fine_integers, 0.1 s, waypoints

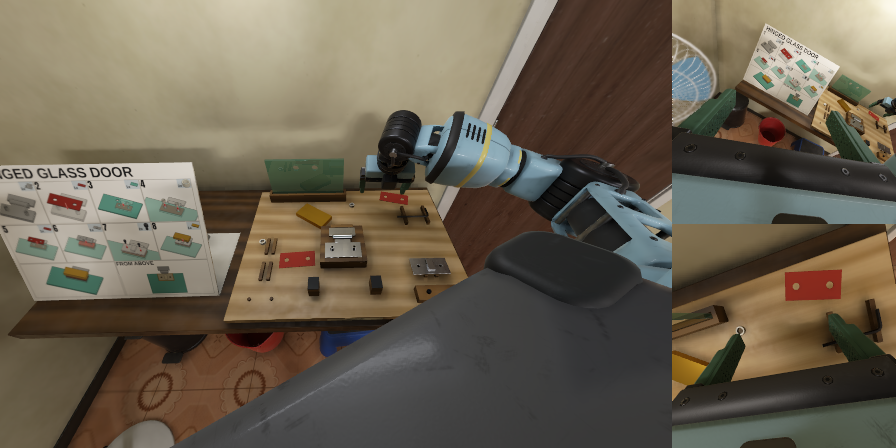R 540 -378 963, 32 -20 -93, -51 -86 1, 102. L 165 424 1288, 91 -19 -37, -15 -98 14, 110. Base. Head -27 48. Camera 157 -36 1365, 60 -30 -74, -45 -89 0
54017,-37758,96327,28730,-7862,5606,10200,16465,42359,128764,24475,-707,16351,11000,0,0,0,-4703,8361

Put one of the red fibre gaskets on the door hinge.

54864,-40679,96170,28333,-8756,5783,10200,16385,42399,128848,24476,-705,16361,11000,-11,22,8,-4682,8360
